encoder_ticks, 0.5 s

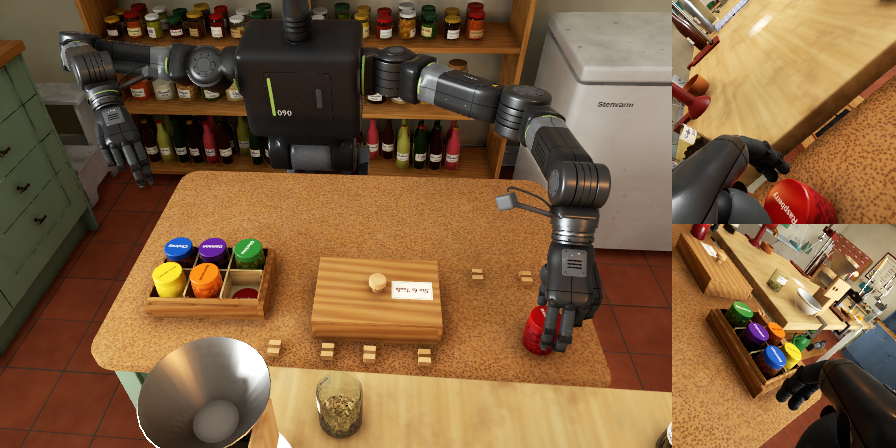R joints 45 97 -17 131 102 -52 7, 400 -282 993, 17 12 -98, 81 55 21, 63, tips 15 8 125, 24 85 126, 7 86 126, -10 40 66, -22 39 60. L joints 101 55 -82 54 88 -62 -5, 661 484 922, 0 0 -100, -100 6 0, 74, tips 15 -2 125, 24 -91 126, 6 -91 125, -10 -40 66, -21 -39 59. Torso joints 189. Base. Camera 1209 225 1590, -75 -10 -66, -11 99 -3
2566,3149,1856,3540,3210,1454,2130,63,15,8,125,24,85,126,7,86,126,-10,40,66,-22,39,60,3202,2673,1116,2666,3048,1340,1995,74,15,-2,125,24,-91,126,6,-91,125,-10,-40,66,-21,-39,59,189,0,0,2048

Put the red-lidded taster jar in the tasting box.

2565,3149,1856,3540,3210,1454,2130,63,15,8,125,24,85,126,7,86,126,-10,40,65,-21,39,60,3201,2675,1115,2672,3046,1340,2001,73,15,-3,125,23,-89,126,6,-89,125,-10,-40,66,-21,-39,59,189,0,0,2048
